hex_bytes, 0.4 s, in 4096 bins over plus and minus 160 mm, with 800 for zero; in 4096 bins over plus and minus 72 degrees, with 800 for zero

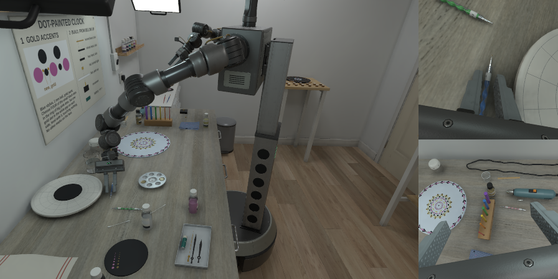R -219 306 1587, -66 71 -24, -34 0 94, 110. L -374 668 805, 15 76 -63, -97 0 -23, 17. Base. Camera 1436, 2 46 89, 100 -5 0

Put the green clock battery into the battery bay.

80080080080080080000088B80175A800800800D74800800800
